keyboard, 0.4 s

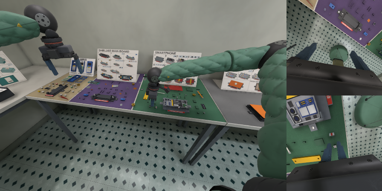R 64 445 482, 0 100 1, -17 1 -99, 18. L -385 207 463, 0 100 0, 98 0 17, 110. Base. Camera 486, 0 62 79, 100 0 0

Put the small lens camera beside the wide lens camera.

R> a2 f3 w1
